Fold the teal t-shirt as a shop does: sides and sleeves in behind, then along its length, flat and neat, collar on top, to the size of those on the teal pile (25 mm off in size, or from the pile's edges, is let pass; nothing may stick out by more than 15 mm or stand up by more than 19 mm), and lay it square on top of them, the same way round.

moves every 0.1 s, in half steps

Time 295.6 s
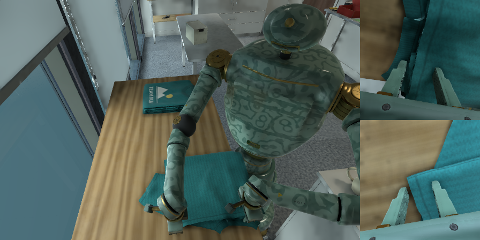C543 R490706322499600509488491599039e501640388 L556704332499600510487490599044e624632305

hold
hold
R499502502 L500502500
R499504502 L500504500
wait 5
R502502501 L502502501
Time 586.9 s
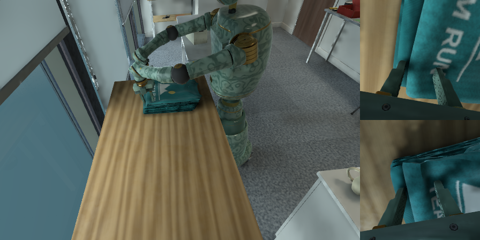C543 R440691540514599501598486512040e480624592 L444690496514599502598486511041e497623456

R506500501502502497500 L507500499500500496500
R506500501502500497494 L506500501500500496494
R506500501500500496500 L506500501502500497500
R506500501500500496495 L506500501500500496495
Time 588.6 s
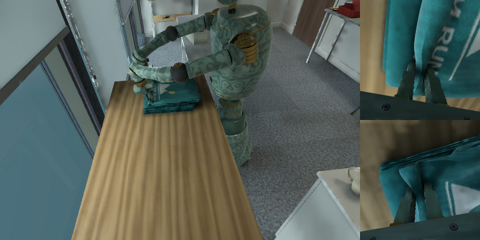C543 R444690541525597502596475511015e480624590 L448690496525597503596475511017e497623460

R506500501501500498495 L506498501500500500494
R506500501 L507500499
R504500500 L507500499
R504500500
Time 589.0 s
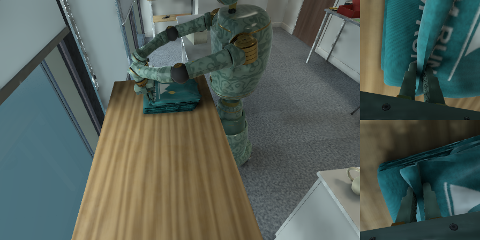C543 R445690541526597503596474511012e480624590 L449689496525597503596475511013e497623458

hold
hold
R502500501500500500495 L502502501500500500495
hold
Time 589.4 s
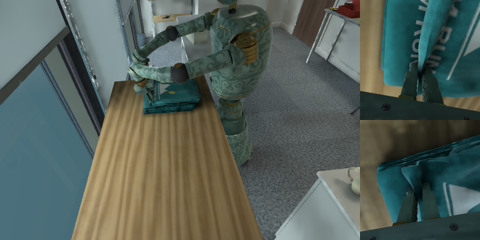C543 R445690541525597503596474511010e480624590 L449689496525597503596475511010e497623458

hold
L503504499
hold
hold
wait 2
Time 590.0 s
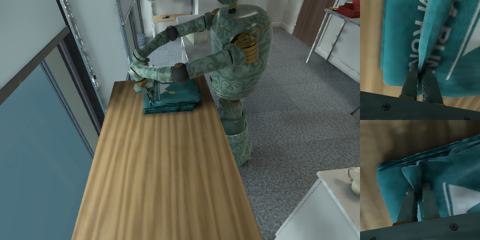C543 R445690541526597503596474511010e480624590 L449689496525597503596475511009e497623458

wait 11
R500500500 L501502498
R500496500 L501500498
R500494500 L500498500
R499494502 L500496500
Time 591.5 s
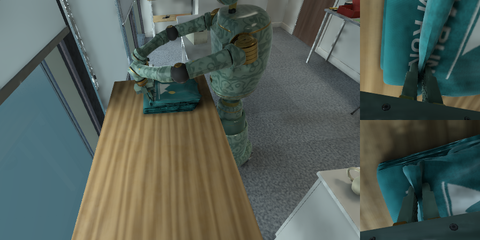C543 R445689540526597503596474511009e480623590 L449689496525597503596475511009e497623458

R497496501 L498496499
R497498501 L497498498
R496500500 L494500499
R494500499 L494500499
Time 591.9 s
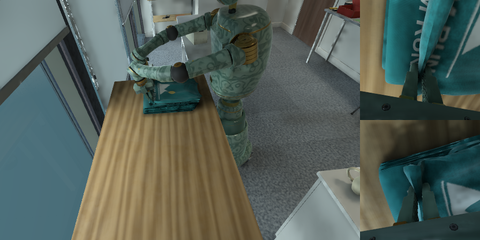C543 R444689540526597503596474511009e480623590 L448688496525597503596475511009e497622459

R491500500 L493500501
R491500500 L491500500
R492500498 L489500499
R491500500 L492500498
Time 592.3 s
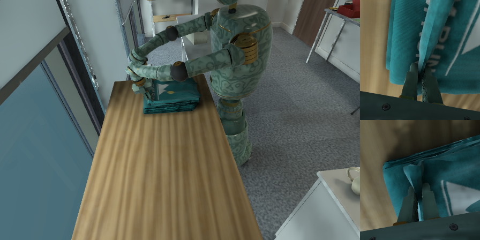C543 R442689540526597503596474511009e480623588 L446688496525597503596475511009e496622461

R489500499 L492500498500500500500
R489500499 L491500500
R492500498 L491500500
R493500501 L492500498
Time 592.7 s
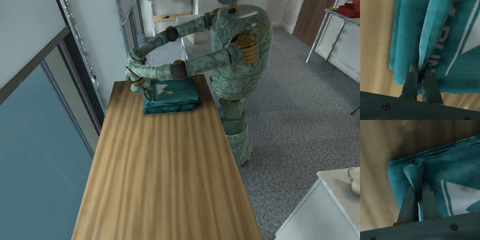C543 R440689540526597503596474511009e480623585 L444688495525597503596474511009e496622464

R496500500 L494500499
R496500500 L496500500
hold
hold
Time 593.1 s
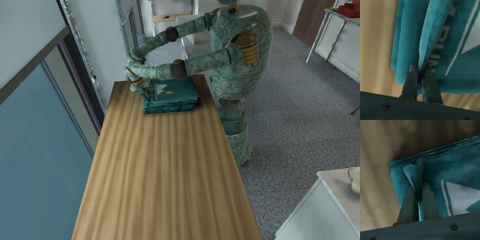C543 R440689540526597503596474511009e480623584 L444688495525597503596474511009e496622466

hold
hold
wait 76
R498500499 L498500499
hold
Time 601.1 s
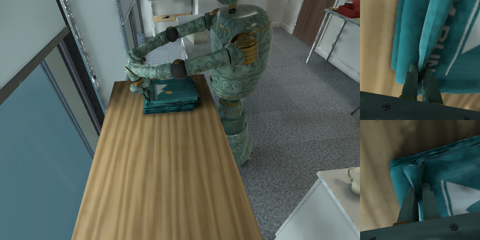C543 R439689540526597503596474511009e480623584 L444688495525597503596475511009e496622466

R496500500 L496500500
R496502500 L496502500
R496504500 L497504501
R498506499500500500506 L498506499500500500506
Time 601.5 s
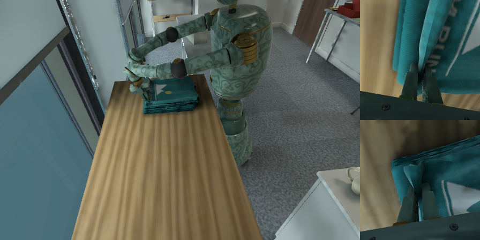C543 R439689540526597503596474511009e480623582 L443689495525597503596474511009e496622468

R498506499499500502500 L498506499499500502500
R498506499500500504509 L496504500500500504506
R496502500500498509500 L496502500499500506500
R496500500499500511508 L496500500500500509508
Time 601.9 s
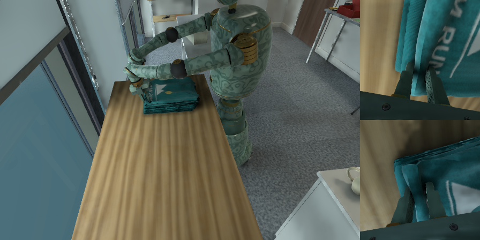C543 R438690540522598503597478512029e480623583 L442690495522597503597478511029e496623468

R493498501499500511500 L494500499498500512500
R492500498498500512510 L491500500497500514510
R489498499498500515500 L489498499499500513500
R491498500497500514510 L489498499499500513510
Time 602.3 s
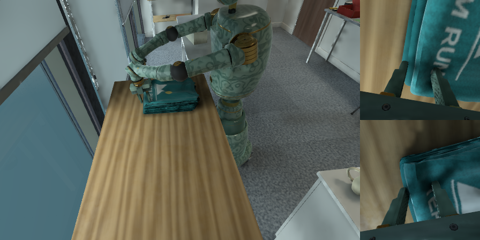C543 R436690539512599502599488512049e480623588 L440690495513599501598487511049e496622462

R489498499498500512500 L489498499499500513500
R489500499500500509510 L489498499499500511510
R489498499501500507500 L489498499500500509500
R489498499499500506500 L491498500
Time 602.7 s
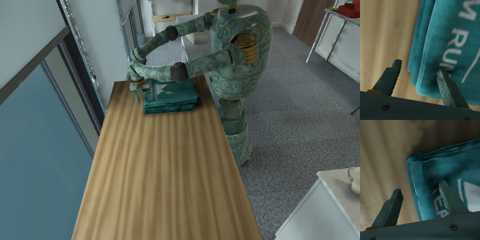C543 R433690539506600501599494512059e480623590 L437690495505600501599495512059e497622459

L494500499
hold
R500500500
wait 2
L500498500499500502500
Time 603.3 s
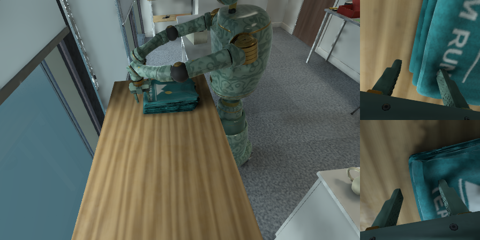C543 R433690539505600501599495512059e480623590 L437690495505600501599494512059e496622460

hold
hold
R500492500 L502492501
R500484500 L502484501e497486496
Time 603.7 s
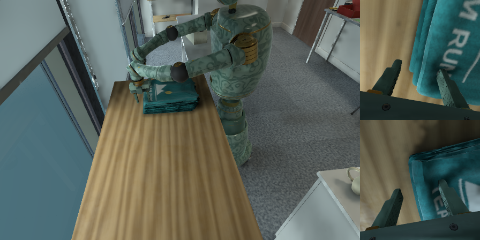C543 R433690539505600501599495512059e480623590 L437689495505600500599495512059e496622459

R500476500 L500476500e497480494
R502472501 L500472500
R502470501 L502470501
R500468500 L500470500
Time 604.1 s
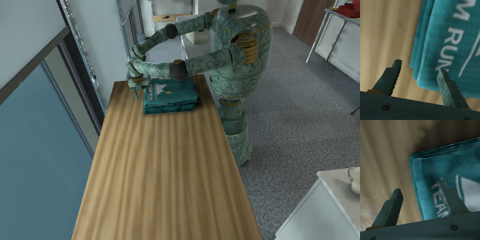C543 R433684539505600500599495512059e479620591 L437684495505600500599495511059e496618458

R503474499 L503474499
R503478499500500500503e496482503 L503478499500500500503
R508482502 L507482499
R515482506499500502505 L515482502500500500506
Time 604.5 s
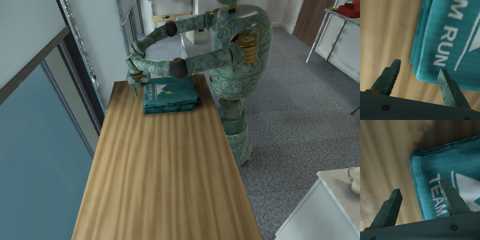C543 R433679539505600500599495512062e478617593 L437679495504600500599495512062e496616456

R526476507501500503500 L530476500501500503500
R535466511501500503509 L541464500500500504508
R548454513500500504500 L551454499500500504500
R553448516500500504508 L559450501500500504509
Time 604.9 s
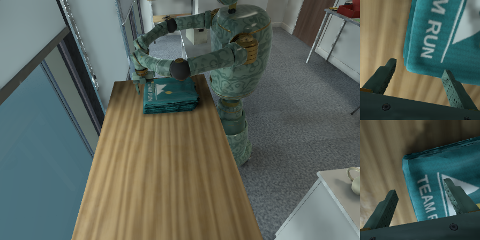C543 R439674541502600500599497512076e478612601 L443674495502600500599498512076e498611446

R557446518500500504500 L561448502500500504500
R557446516500500504509 L562446500498500503508
R557446516500500504500 L562446500498500503500
R556446515500500504508 L562446500500500504509
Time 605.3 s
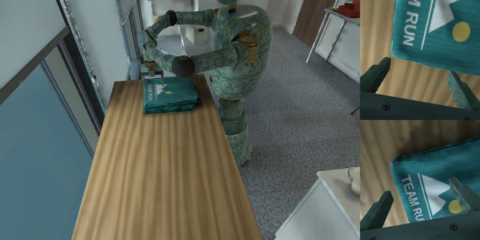C543 R452661544497600500599503512093e480605611 L457661495497600499599503511093e502603436

R556444515 L562446500501500503500
R556446515501500503506 L560446499501500503506
R550452514500500504500 L555452501498500503500
R542460512500500504503 L546460503498500503500
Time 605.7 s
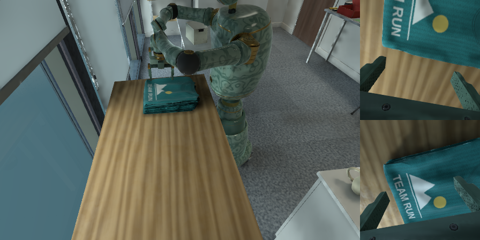C543 R463651547494600499599506512107e482596618 L470650494494600499599506511108e506595430

R529470509 L533470502
R519480506 L522480501
R510490503 L512490500
L504496500500500500500
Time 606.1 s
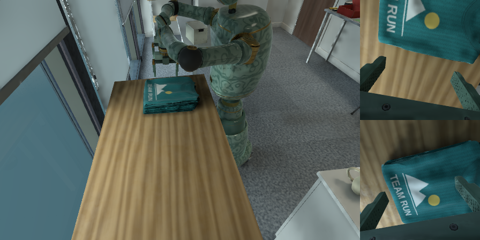C543 R467646548493600499599507512110e483592620 L475646495493600499599507512108e508591429

hold
hold
hold
R502502497500496500500 L502500497
R503504495500492500493 L502498492
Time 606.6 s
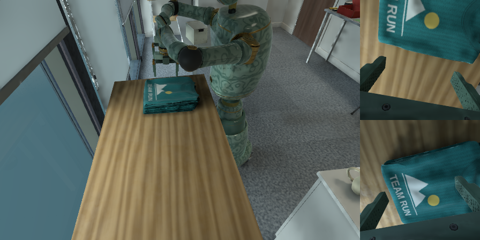C543 R467646548493600499599507513110e483593620 L475646495493600499599507512108e508591428

R504510493503486499500 L504498489
R505514491504478497486 L506496485
R505518487505472496500 L506496481
R507520483505468496492 L505496478
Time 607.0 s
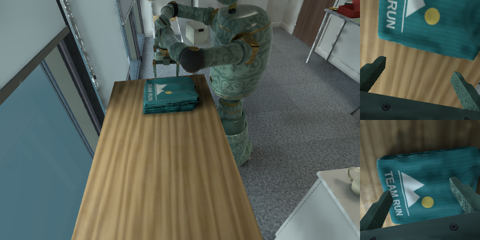C543 R468649546495600501596505527094e482595617 L476645491493600499599507512108e510591426

R508524482505466496500 L506496476
R507524483505464496492 L509496475
R507524483505464496500 L509496475
R505524482506464497492 L506496476
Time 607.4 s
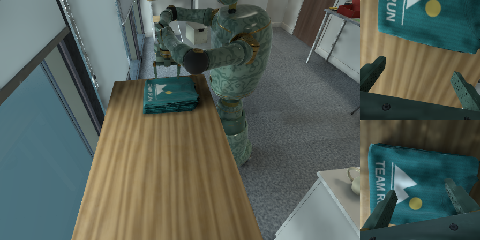C543 R469654543498600504586500551078e480600612 L477645486493600499599507512108e513591421

R505526482506464497500 L506496476
R505526482505464496492 L507496474
R507524483505464496500 L509496475
R507524483506464497492 L508496477
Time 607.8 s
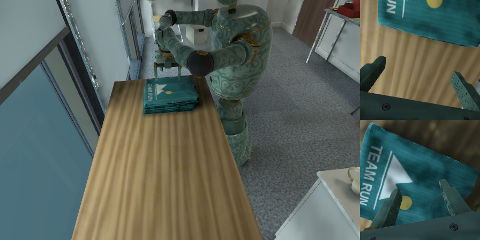C543 R470660539499600508569495572062e479605606 L479644481493600499599507512108e517591417

R508524482506464497500 L506496476
R505524482505464496491 L506496476
R505524482505464496500 L507498479
R505524482505464496492 L507498483
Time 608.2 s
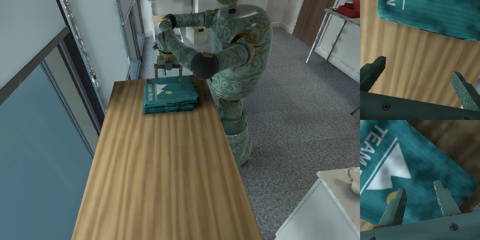C543 R471665535500599512548490587045e478610600 L480644476493600499599507512108e521592414

R507524483506464497500 L505498487
R505524482506464497492e502532471 L502498492
R505526482505464496500 L502498497
R505526482505464496492
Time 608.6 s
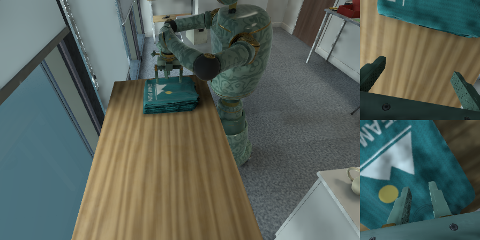C543 R472671531500599516522485596029e478616594 L480643474493600499599507511108e522592413

R506524485505464496500
R504522484505466496495
R503518486504472497500
R504514489504478497500
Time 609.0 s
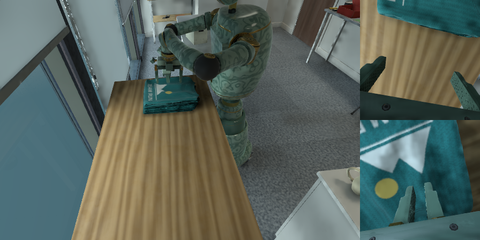C543 R473675528499598519500481598016e479620589 L480643474493600499599507511108e522592413

R505512491503482499500
R503508495503488499500
R501506498
R500506500
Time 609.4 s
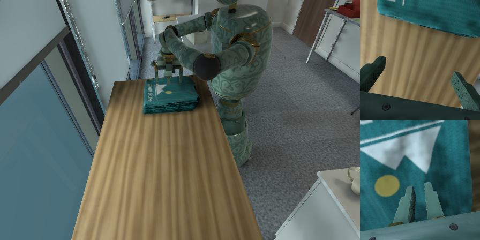C543 R474678527498598521489479597016e480622587 L480643474493600499599507512108e522592413

R500510500
R502514501
R503518499
R500518500
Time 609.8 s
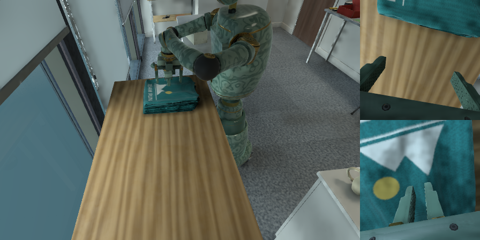C543 R474681527498598521489479597016e480625587 L480643474493600499599507511108e522592413

R500518500
R502518501
R502518501
R500518500
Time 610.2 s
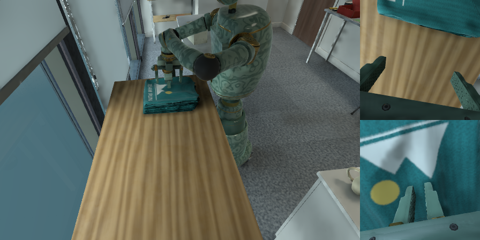C543 R474685527498598521489479597016e481628587 L480643474493600499599507511108e522592413

R500518500
R501516498
R501512498
R502508501499500502497
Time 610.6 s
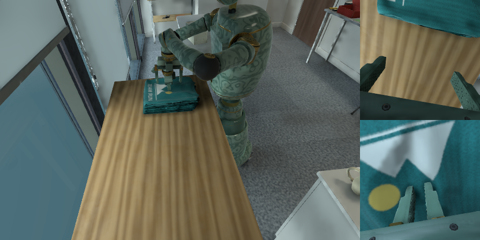C543 R473688527498598521489479597016e482630586 L480643474493600499599507512108e522592413

R502504501499500502496
hold
R500500500
hold
hold
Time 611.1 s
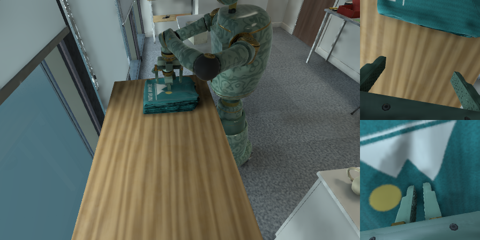C543 R474689527497598521489479597012e482631587 L480643474493600499599507512108e522592413

R502500501500500500503
hold
hold
R500498500500500500497
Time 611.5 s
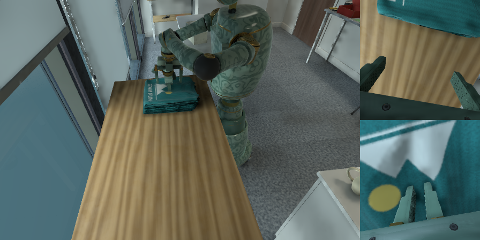C543 R474689527497598521489479597015e482631587 L480643474493600499599507512108e522592413

hold
R500500500500500500507
R501500503498500499500
R502500505497500498511
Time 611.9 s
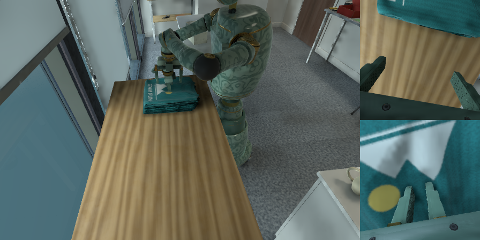C543 R473689527497598520489480597024e482631587 L480643474493600499599507511108e522592413

R501500507494500499500
R501500507494500499505
R501500507494500499500
R499500506496500500506
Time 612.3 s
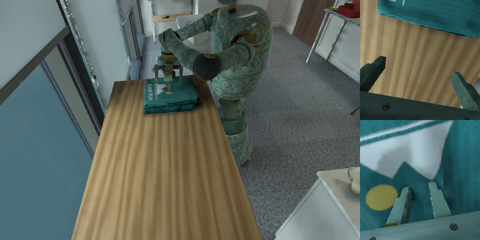C543 R473689528498599515489484598035e482632591 L480643474493600499599507511108e522592413

R499500506496500500500
R501500507496500500505
R501500507496500500500
R501500507496500500505
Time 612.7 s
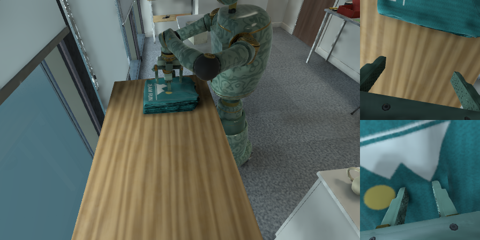C543 R473689530498599512489488599044e483633594 L480643474493600499599507512108e522592413

R499500506
R499500506498500499505
R501500507498500499500
R501500507497500501506
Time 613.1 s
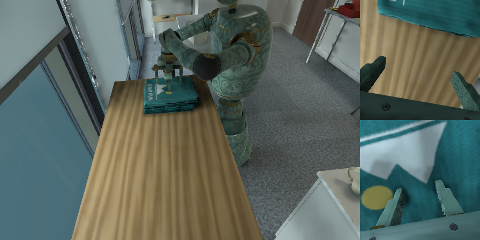C543 R473689531499599511489489599055e483633596 L480643474493600499599507512108e522592413

R501502507497500501500
R501500507498500499505e504510509
R499500506
R500500504498500499505
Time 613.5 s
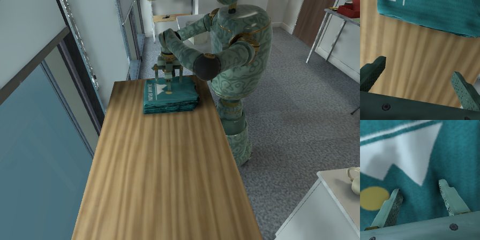C543 R473689532499600509489491599065e484635598 L480643474493600499599507512108e522592413

R499500506
R501500507497500501505
R501500507
R502500505500500500505
